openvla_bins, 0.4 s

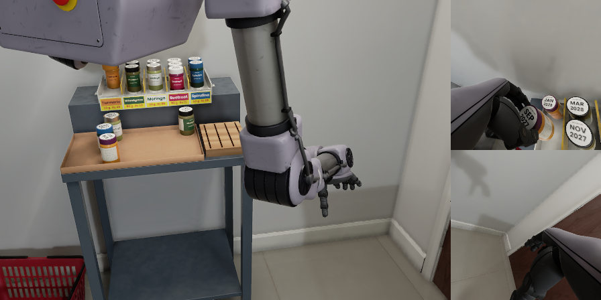R 295 132 1104, 29 83 48, 55 -55 63, 96, tips 15 -12 123, 26 105 124, 5 106 125, -16 106 122, -40 102 103. L -396 -357 1349, 2 89 45, 81 25 -53, 43, tips 15 -17 124, 23 -75 126, 5 -75 125, -12 -43 56, -28 -40 51. Base. Camera 1365, -2 -89 -45

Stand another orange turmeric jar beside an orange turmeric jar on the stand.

128 128 128 128 128 128 255 128 128 128 128 128 128 128 128 128 128 128 128 128 128 128 126 134 132 130 115 121 74 128 128 128 128 128 128 128 128 128 128 128 128 128 128 128 128 128 128
